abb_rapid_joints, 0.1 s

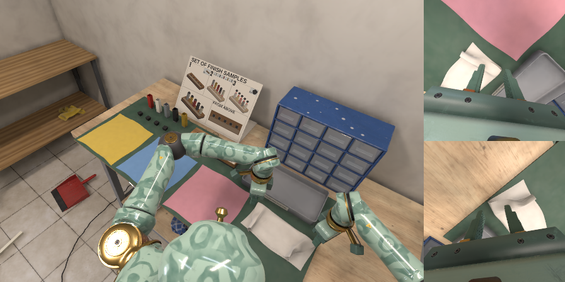R joints 111 36 -95 98 -117 111 -38, 509 -160 101, 0 -1 -100, -90 43 0, 41. L joints 111 26 -94 95 -116 110 -32, 506 95 104, 0 0 -100, 91 42 0, 38. Torso joints 273. Base. Camera 9 -47 884, 57 39 -72, 61 -79 5
T_ROB_R: MoveAbsJ [111.3,35.7,-94.6,98.4,-116.9,110.8,-38.2], vmax, fine, tool0;
T_ROB_R: g_MoveTo 41.0;
T_ROB_L: MoveAbsJ [111.3,26.0,-93.9,94.7,-115.7,109.7,-32.0], vmax, fine, tool0;
T_ROB_L: g_MoveTo 38.5;
Set_torso [273.4];
Set_base [0.0,0.0,0.0];

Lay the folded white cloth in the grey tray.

T_ROB_R: MoveAbsJ [110.6,35.2,-93.7,97.5,-117.7,111.8,-29.3], vmax, fine, tool0;
T_ROB_R: g_MoveTo 38.0;
T_ROB_L: MoveAbsJ [110.4,25.6,-92.9,93.8,-116.6,110.4,-23.2], vmax, fine, tool0;
